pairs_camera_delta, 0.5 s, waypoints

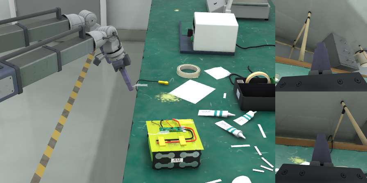R -28 -17 1622, 36 82 43, 7 -49 87, 0. L -129 -140 1827, 33 67 67, -58 -41 70, 0. Camera 1525, 1 -87 -49

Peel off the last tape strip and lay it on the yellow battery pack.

R: position x=+5 y=-21 z=-13 rotation rx=-0.9 ry=+6.5 rz=-10.5 | L: position x=+0 y=+0 z=+0 rotation rx=+0.0 ry=+0.0 rz=+0.0 grip=+1
